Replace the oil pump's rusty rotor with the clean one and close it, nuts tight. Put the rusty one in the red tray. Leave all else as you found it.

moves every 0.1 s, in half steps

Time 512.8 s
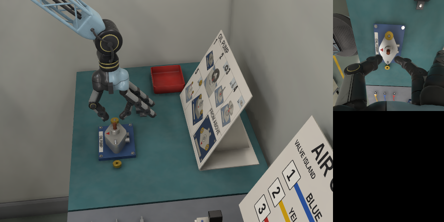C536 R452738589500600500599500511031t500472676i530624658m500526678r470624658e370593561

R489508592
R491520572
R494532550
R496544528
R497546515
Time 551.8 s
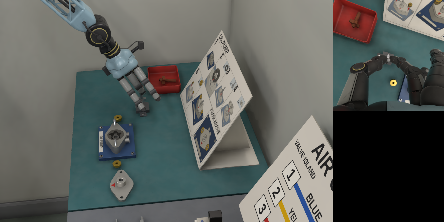C536 R471742634545588513535496406005t500484675i530610668m500513678r470608671e362602600

R491424473i500492505
R479434445i500492504
R468458417i500492504
R460482400501500502500i500493504
R457498391
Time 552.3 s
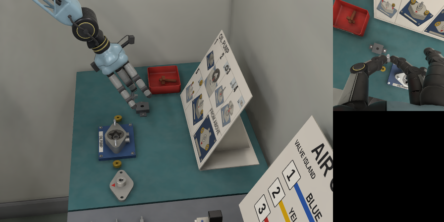C536 R463731617545588513535496406005t500484675i530599674m500513678r470605672e354590587

R459498390i500495503
R457498391
R456500394
R463508406
R470516425501498502500
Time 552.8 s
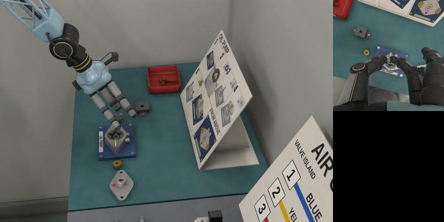C536 R453732591545588513535496406005t500484675i530595676m500513678r470605672e351582566

R481534456
R491548477
R497548495
R499538498
R497520499
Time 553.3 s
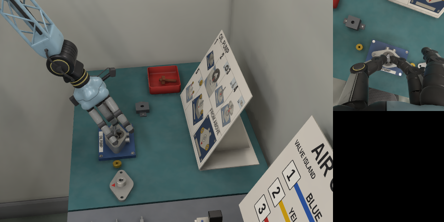C536 R451742586545588514536496407005t500484675i530595676m500513678r470605672e359585559

hold
hold
R500498500
hold
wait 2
R500500500497498499500
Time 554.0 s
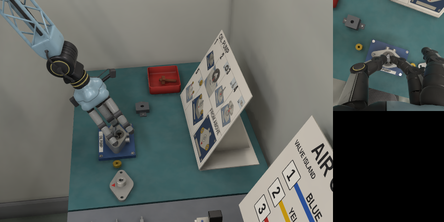C536 R451742586545588514536496407005t500484675i530595676m500513678r470605672e360585559

R500500500497494499500
R500500500495488499500
R502498496492484498500
R503498501492482498500
R501498502492482498500
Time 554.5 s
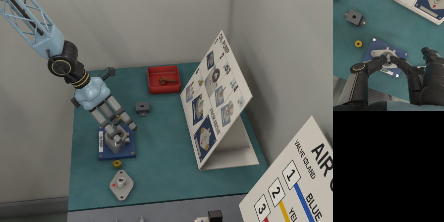C536 R451742587544589514547490412005t500484675i530595676m500513678r470605672e360585559

R501500497495486499500
R500500500496492500500
R500500500498496501500
hold
hold
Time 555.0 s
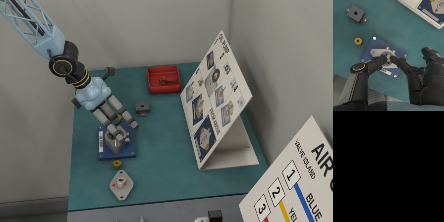C536 R451742586544589514552488415005t500484675i530595676m500513678r470605672e360586558

hold
hold
R500504500
R500508500
R500512500
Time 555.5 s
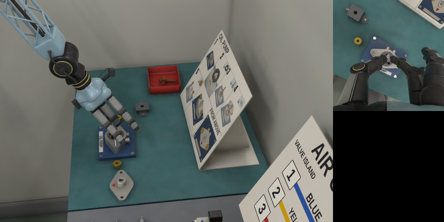C536 R451744586544589514552488415005t500484675i530595676m500513678r470605672e361586558

R500512500
R500512500
R500510500
R500498500
hold
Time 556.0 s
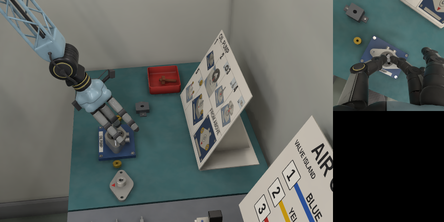C536 R451745586544589514552488415005t500484675i530595676m500513678r470605672e362587558

hold
hold
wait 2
R499494498
R499490498
hold
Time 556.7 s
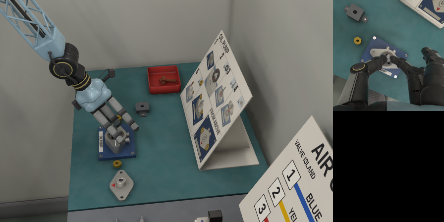C536 R451744586544589514552488415005t500484675i530595676m500513678r470605672e361586558

hold
hold
hold
hold
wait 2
R500498500502506499500
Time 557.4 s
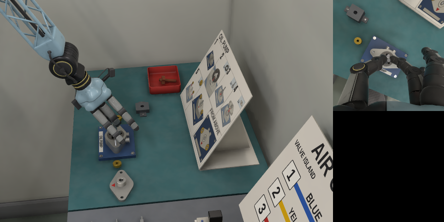C536 R451744586544589514551488415005t500484675i530595676m500513678r470605672e361586558

R499498503503512501500
R499500503504518500500
R499500503504522500500
R498500501504520500500
R499498503503514501500
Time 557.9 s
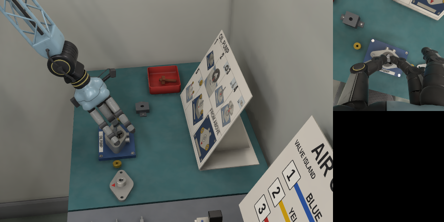C536 R451743587546588511537492408005t500484675i530595676m500513678r470605672e359586564

R500498500501508502500
R500500500500504500500
hold
hold
hold
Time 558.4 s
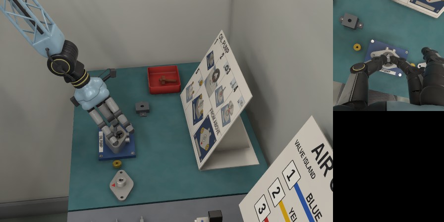C536 R451744587546588510535492407005t500484675i530595676m500513678r470605672e359586566

R499504498
R499508498
R499512498
R500512500
R500512500
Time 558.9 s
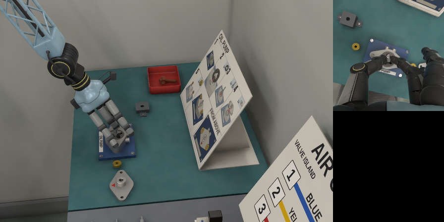C536 R451746587546588510535492407005t500484675i530595676m500513678r470605672e360587566

R500512500
R500512500
R500508500
R500504500
R500500500
hold
